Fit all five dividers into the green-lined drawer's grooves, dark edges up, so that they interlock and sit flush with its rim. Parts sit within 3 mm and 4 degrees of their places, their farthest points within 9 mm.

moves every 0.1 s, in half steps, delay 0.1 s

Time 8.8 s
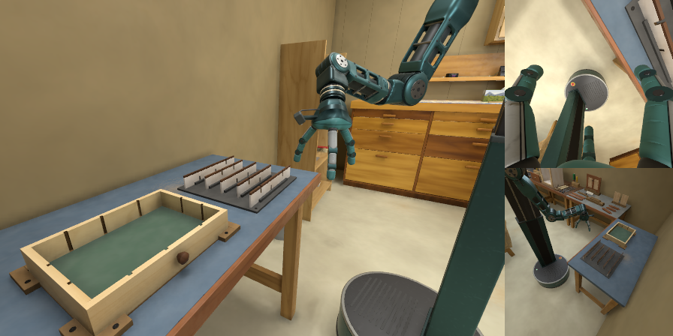C519 R552551398499600499516501599147t500416653i573542653m427542653e617506436

hold
R504500509t500506500i495497500m505497500
R510500521499504502500t500512500i490494500m510494500
R519500546499508506500t500511500i490494500m510494500
R532500573497512510500t500509500i491495500m509495500
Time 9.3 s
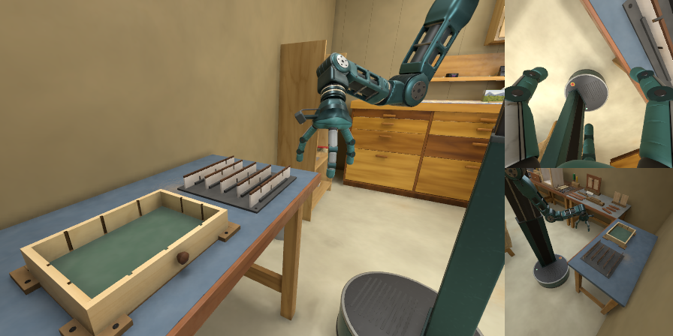C519 R553551402497600499518502598129t500427653i563537653m437537653e620507438

R544500597496514512500t500506500i491495500m509495500
R550500609498516512500t500505500i491495500m509495500
R551498614500518513500t500505500i491495500m509495500
R551498614500520513500t500507500i491495500m509495500
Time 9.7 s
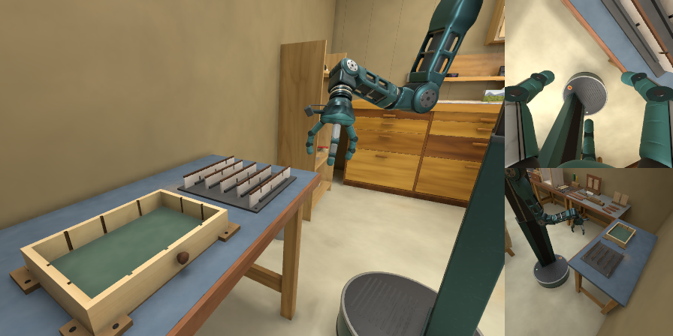C519 R563550423488599497529506596108t500434653i553531653m447531653e638513447

R552500612500520513500t500508500i490494500m510494500
R552500612503520513500t500508500i490494500m510494500
R555500612505522512500t500508500i490494500m510494500
R556500610506522510500t500508500i490494500m510494500
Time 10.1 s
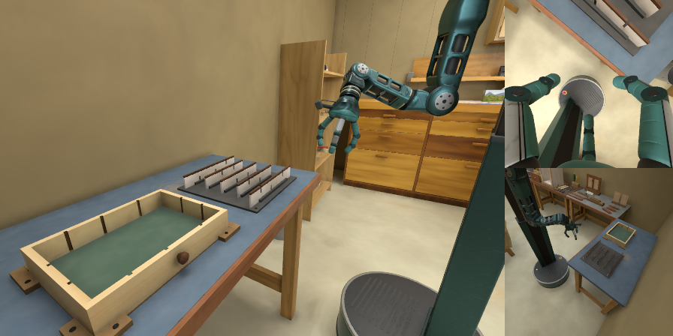C519 R575550449477597501544509589080t500446653i540523653m460523653e655514447

R557502608504524509500t500508500i489494500m511494500
R557502608505526507500t500510500i489494500m511494500
R560504605507526504500t500512500i489493500m511493500
R564504603508528502500t500512500i495497500m505497500
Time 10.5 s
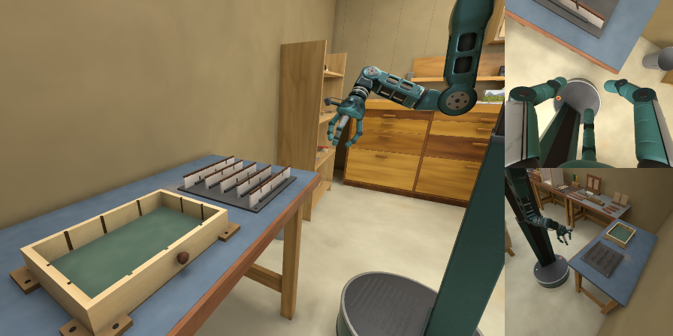C519 R587550471473596508558510581052t500459653i527515653m473515653e662513441

R568506600506530501500t500513499i495497499m505497499
R573506598505532498500t500513499
R577508596506532496500t500504499i492496498m508496498
R581510591506534496500t500510496i482490493m518490493
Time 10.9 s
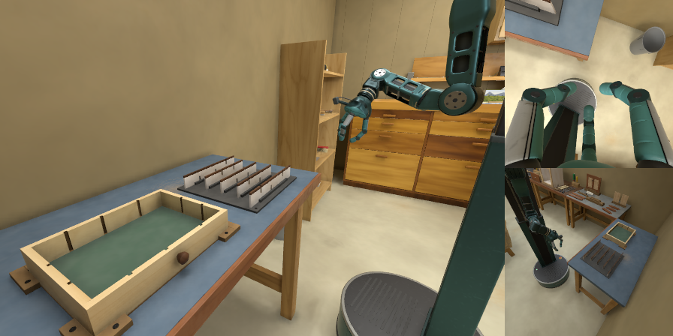C519 R603551491475595517575507566035t500471652i521512651m479512651e659513436

R587512585506538496500t500503500i500500501m500500501
R591512581505542496500t500507499i496497498m504497498
R593514577503544495500t500498502i509505503m491505503
R595516574503544495500
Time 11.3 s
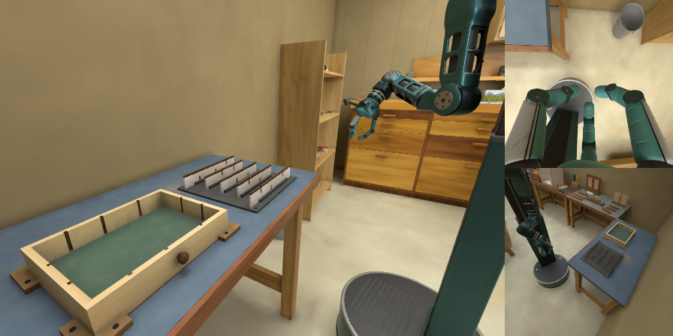C519 R619553505482595525589505545024t500477651i517510650m483510650e654513435

R598518571498544495500
R601520570496544495500
R602520568491544495500
R602518568489542495500
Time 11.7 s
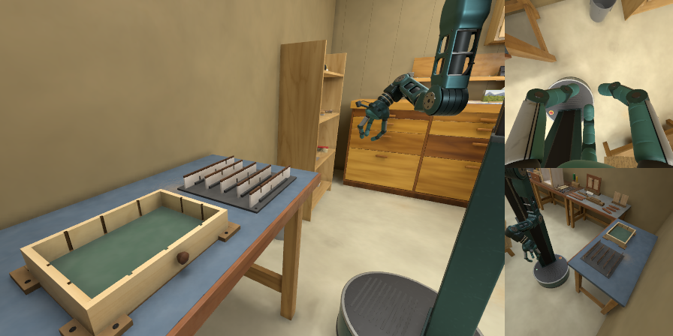C519 R642557521493597525599504512035t500474652i523513652m477513652e652514443

R605516567487542495500
R606516566483542498500
R605516563482542500500
R603516562484540501500
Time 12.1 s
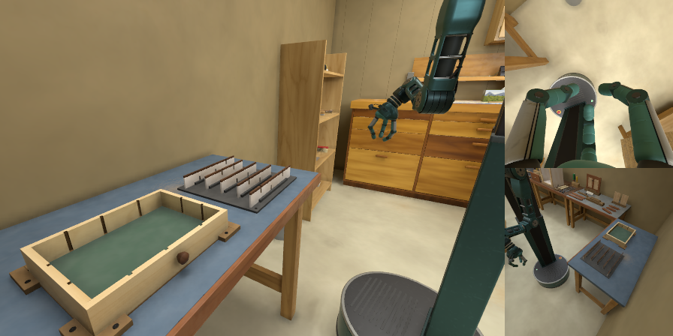C519 R662561532499599515599503486035t500474652i523513652m477513652e657513460

R604516560484540501500
R600516558484540501500
R591512551486536502500
R576510541490528502500
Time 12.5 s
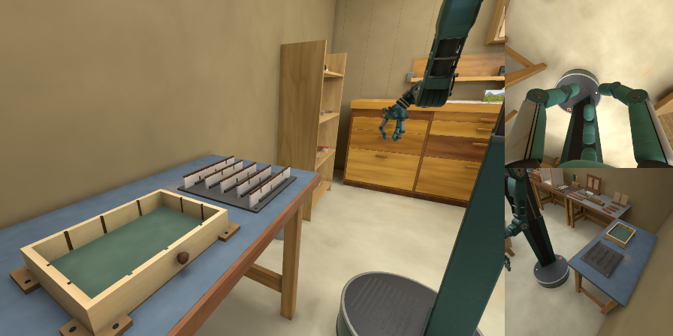C519 R682564544500600503591501459035t500474652i523513652m477513652e667508476

R554506530496520500500
R533504519496514498500
R516502508498508499500
hold
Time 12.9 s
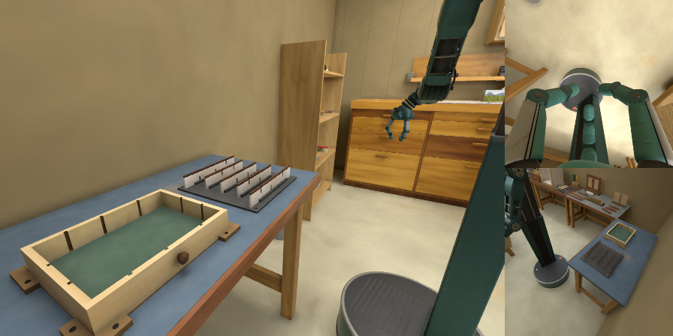C519 R691565548500600500586500449035t500474652i523513652m477513652e673505482

hold
hold
B500500502
B500500508
B500500516
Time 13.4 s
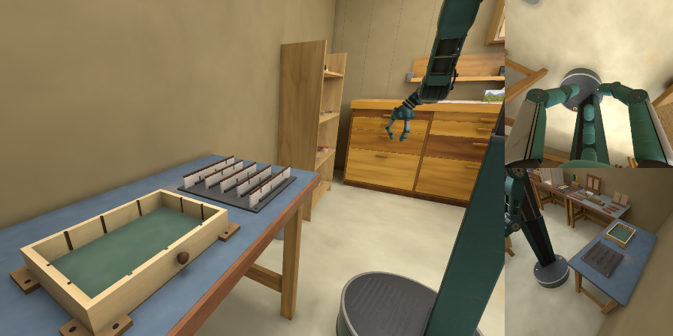C519 R690565548500600500586500449035t500474652i523513652m477513652e672505482

B500500525
R497500501 B500500534
B500500542
B500500548
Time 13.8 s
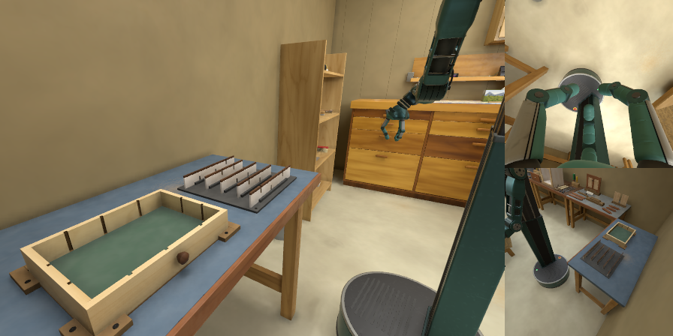C519 R681565550500600500590500456035t500474652i523513652m477513652e668505482

B500500554
B500500561
R498500499 B500500568
B500500573
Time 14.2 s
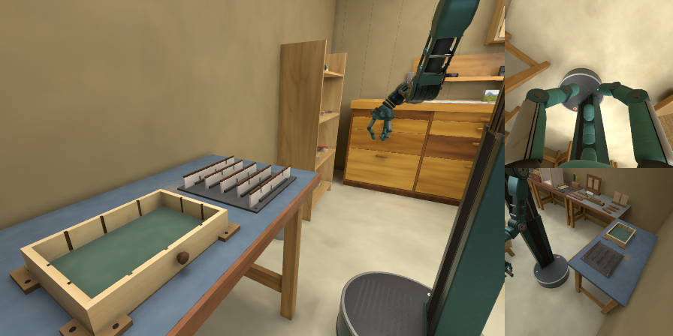C519 R659565551500600500596500473035t500474652i523513652m477513652e659505482

B500500577
B500500580
R500500500500498500500 B500500583
B500500586
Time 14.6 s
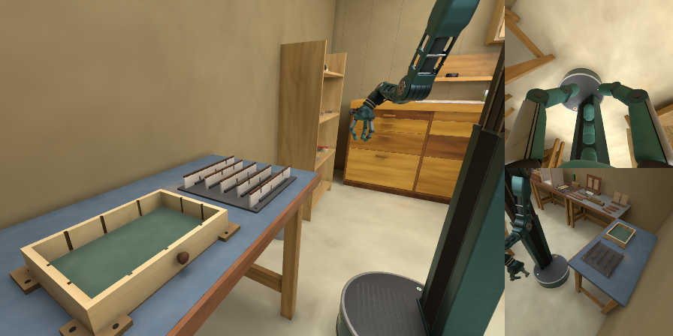C519 R636565547500600500600500493035t500474652i523513652m477513652e649505479

B500500587
B500500589
B500500588
B500500587
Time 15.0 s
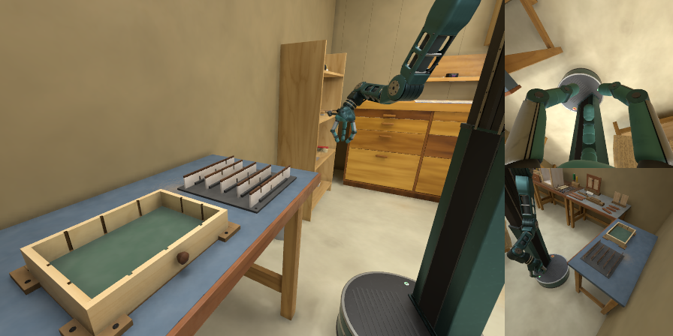C519 R605565534500600500598500522035t500474652i523513652m477513652e638505473

B500500584
B500500582
B500500579
B500500575
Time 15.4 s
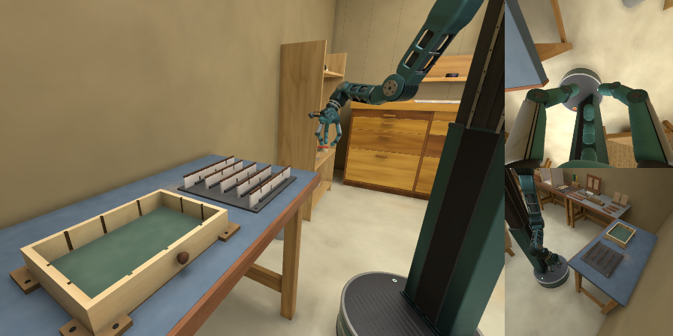C519 R584565517500600500590500544035t500474652i523513652m477513652e629505465

B500500569
B500500563
B500500557
B500500551
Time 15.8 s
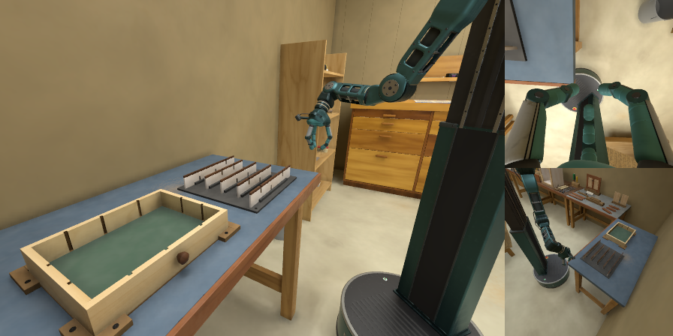C519 R571565501500600500581500559035t500474652i523513652m477513652e624505458

B500500544
B500500536
R502500501 B500500528
R502500501500502500500 B500500520
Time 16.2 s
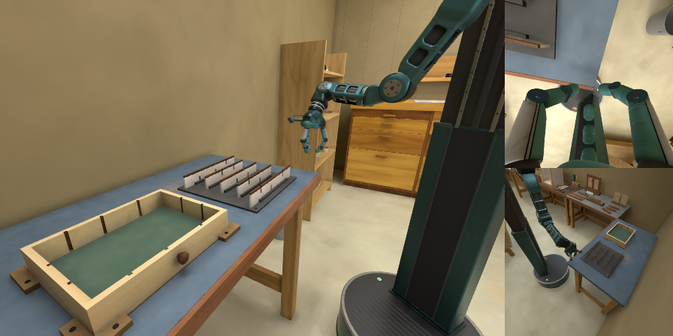C519 R563565489500600500573500568035t500474652i523513652m477513652e622505453

B500500512
R501500503 B501500504
B507500498
B516500494
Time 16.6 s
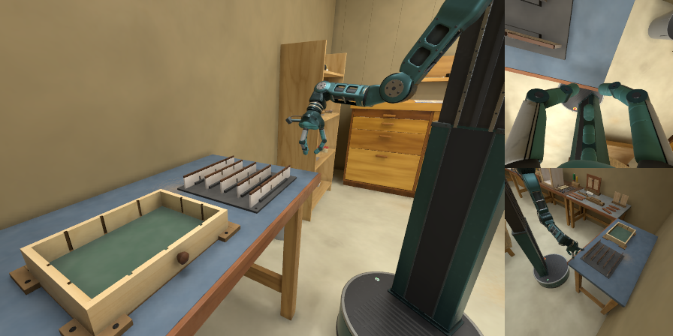C519 R562565487500600500572500570035t500474652i523513652m477513652e621505452

B526500490
B535500487
B544499484
B551499482
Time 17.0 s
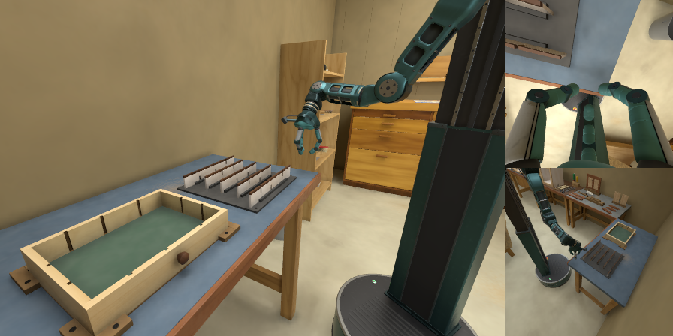C519 R552565484500600500574500567035t500474652i523513652m477513652e609505447

B558499480
B563499479
B568498476
R498500499 B571498476
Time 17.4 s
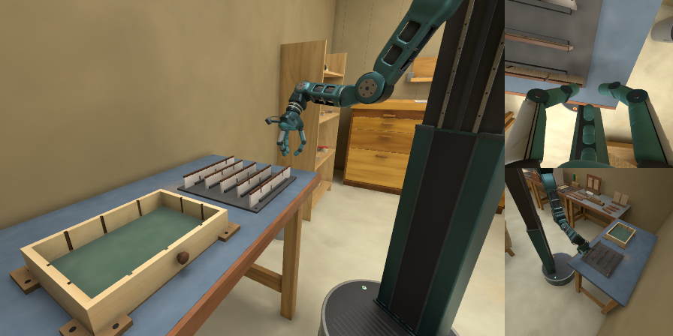C519 R535565480500600500578500563035t500474652i523513652m477513652e588505439

B573498476
B573498477
B573498476
B571498477
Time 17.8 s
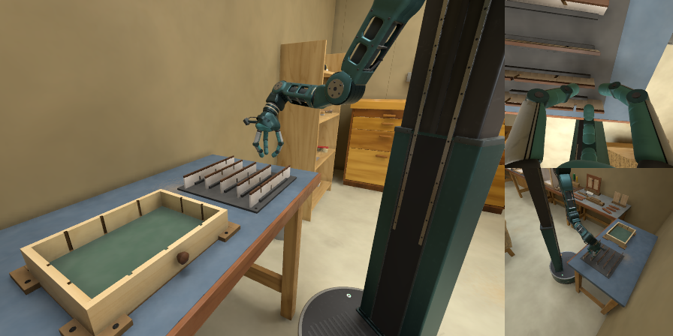C519 R512565475500600500582500557035t500474652i523513652m477513652e561505430

B567499478
B562499480
B556499481
B549499482
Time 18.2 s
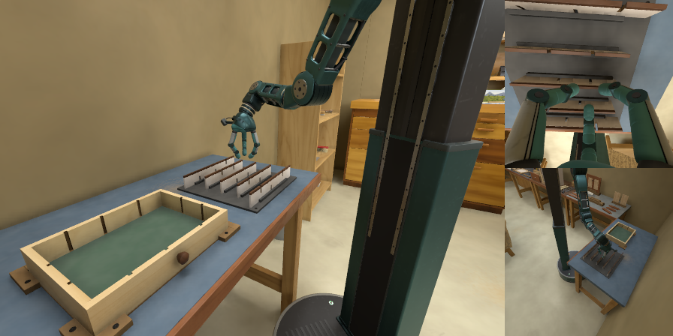C519 R490565472500600500585500552035t500474652i523513652m477513652e538505425

B542499486
B534499489
B524500492
B514500496
